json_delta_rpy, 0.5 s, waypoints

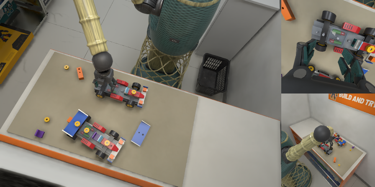R 597 -299 143, 1 0 -100, 2 100 0, 75. Base. Camera 1020 -96 1083, -42 -1 -91, -26 96 11

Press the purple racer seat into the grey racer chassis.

{"arm": {"position": {"x": 149.9, "y": -123.7, "z": -0.4}, "rotation": {"roll": -0.3, "pitch": 0.1, "yaw": 0.5}, "grip": 0.50}, "base": {"forward": -0.1, "left": 0.0, "turn_left": 0.0}}
